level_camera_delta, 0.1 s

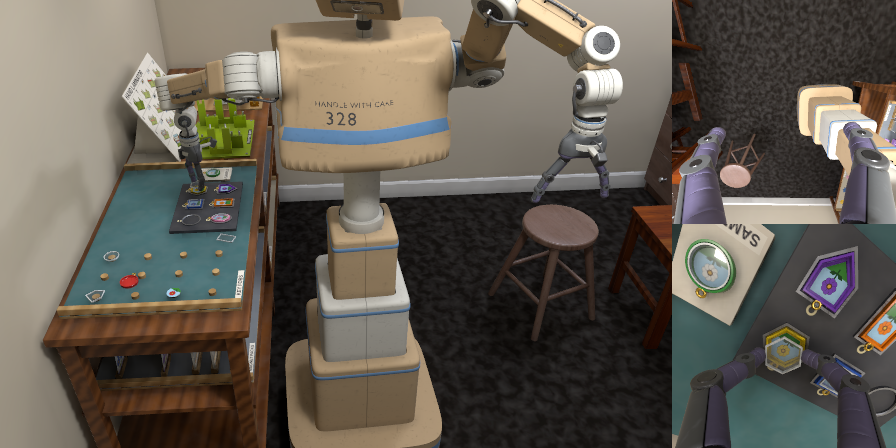R -466 1019 1675, 0 100 0, 55 0 -84, 37, tips 0 -28 146, 0 26 147. L 481 685 1064, 0 100 0, -99 0 -11, 126, tips 0 75 146, 0 -74 147. Base. Camera 1070, -1 58 82, 100 1 0

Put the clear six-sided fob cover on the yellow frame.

R501502500500499499496t500501500i500497500 L500500500500500500500 B500500500
